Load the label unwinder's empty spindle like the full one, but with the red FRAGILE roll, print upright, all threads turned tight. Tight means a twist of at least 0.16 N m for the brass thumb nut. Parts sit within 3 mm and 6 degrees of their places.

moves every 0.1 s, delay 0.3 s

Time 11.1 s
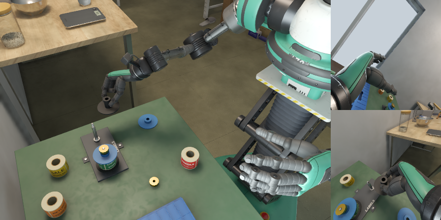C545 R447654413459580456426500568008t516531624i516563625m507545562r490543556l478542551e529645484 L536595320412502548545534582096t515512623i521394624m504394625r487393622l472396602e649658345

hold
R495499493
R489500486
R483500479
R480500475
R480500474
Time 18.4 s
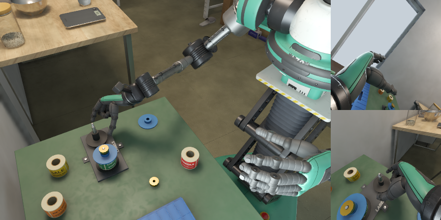C545 R442668400460580455425500566052t515501625i515592626m507544575r490540566l478539560e528648472 L536595320412502548545534582096t515512623i521394624m504394625r487393622l472396602e649658345

R549500491500490499500e514505515
R548500491500490500500e513504514
R549501491501490500500e512504512
R549501491501491499500e512503510
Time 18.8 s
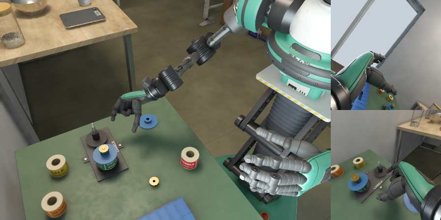C545 R462665396467580451417500555052t515501625i515592626m507544575r490540566l478539560e533649481 L536595320412502548545534582096t515512623i521394624m504394625r487393622l472396602e649658345

R548501491500491499500e511503508
R548500491500490499500e511503507
R548501491501490499500e511504505
R547500491501491500500e510504502
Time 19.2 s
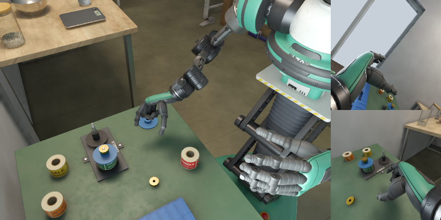C545 R484665392474581447410499543052t515501625i515592626m507544575r490540566l478539560e538651486 L536595320412502548545534582096t515512623i521394624m504394625r487393622l472396602e649658345

R543501492500492500500e509504501
R537501493500493499500
R527500494500494499500
R518500496500496500500
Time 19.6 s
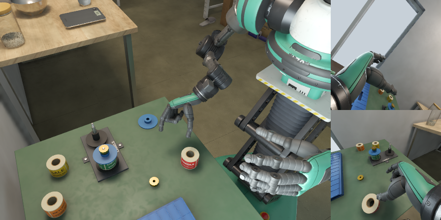C545 R505665388482582445405499530052t515501625i515592626m507544575r490540566l478539560e543653488 L536595320412502548545534582096t515512623i521394624m504394625r487393622l472396602e649658345

R510500498500498500500
R504500499
hold
R500500500
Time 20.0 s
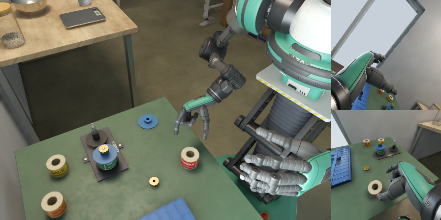C545 R515666385486582444403500523052t515501625i515592626m507544575r490540566l478539560e546654488 L536595320412502548545534582096t515512623i521394624m504394625r487393622l472396602e649658345

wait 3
R500508495i500501500
R500516489t500507500i500494500m500500499r500500499l501500499
R499522485500499500500t500501500i500499500m499500500r501500500l501500500
R499525483t500505500i500496500r501500500
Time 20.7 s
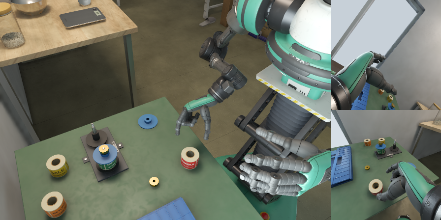C545 R516666385487582444403500523052t515501625i515592626m507544575r490540566l478539560e546654487 L536595320412502548545534582096t515512623i521394624m504394625r487393622l472396602e649658345

R498522485t500498500i500501500r500500501e501503489
R498515489t500499500e499502491
R499508494500500500500
R500503498
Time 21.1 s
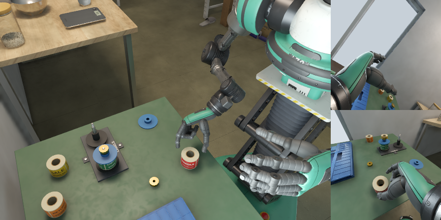C545 R515676378487582444402500522046t515505625i515589626m506544574r491540566l479539559e548656484 L536595320412502548545534582096t515512623i521394624m504394625r487393622l472396602e649658345

hold
R500500500
hold
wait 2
Rt500503500i500497500
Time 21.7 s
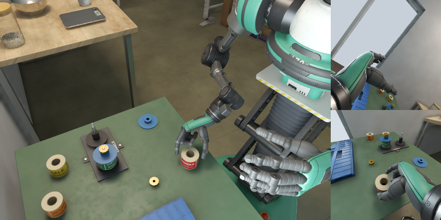C545 R515679376487582444402500522048t515504625i515590626m506544574r490540566l479539560e548657481 L536595320412502548545534582096t515512623i521394624m504394625r487393622l472396602e649658345

R501499500
Rt500503500
R501500500t500503500i500497500
Rt500503500
Rt500503500i500497500
Rt500503500i500497500
Rt500503500i500497500
Rt500503500i500497500
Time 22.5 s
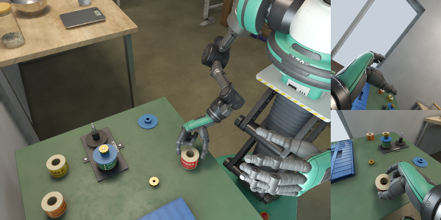C545 R515679376487582444402500522041t515509625i515585626m506544574r490540566l479539560e548657481 L536595320412502548545534582096t515512623i521394624m504394625r487393622l472396602e649658345

R500498501t500503500i500497500
R496491502500501500500t500503500i500496500
R489484503500502500500t500502500i500497500
R476479506500504500500t501511499i501489499m501500498r500500498l500500498
R465478509500506500500t502521496i502479496m501500497r500500497l500500497
R457480511500508500500t502525495i503476495m500500497r500500497e484493496
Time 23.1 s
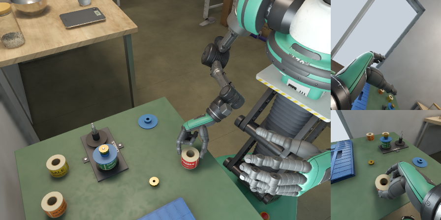C545 R515678377487582444403500523036t515512625i515582626m506544574r490540566l479539560e548657481 L536595320412502548545534582096t515512623i521394624m504394625r487393622l472396602e649658345

R453482512501509500500t499497501i499502501m500500502r500500501l500500502e482492496
R451482513500509500500t499494503i498505503e483493495
R451483513500509500500t499495503i498504503l500500502e484493493
R451483513500509500500r500500501e484493491
